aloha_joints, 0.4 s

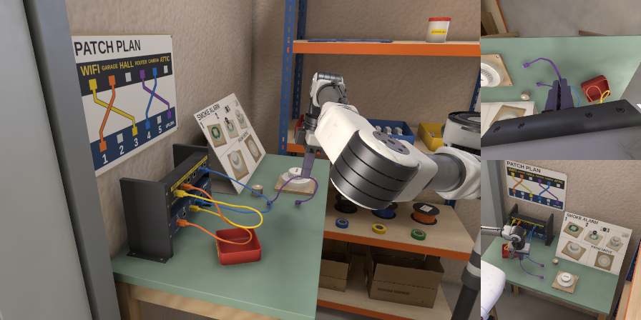R joints -59 102 69 134 -105 -97 -93, 583 -52 1068, 13 3 -99, -27 96 -1, 3. Torso joints 668. Camera 476 733 1407, 32 -87 -37, -94 -35 0
[-1.030, 1.772, 1.201, 2.332, -1.835, -1.690, -1.626, 0.03, 0.668]

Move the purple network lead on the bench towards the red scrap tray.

[-1.207, 1.630, 1.375, 2.425, -1.673, -1.638, -1.384, 0.00, 0.668]
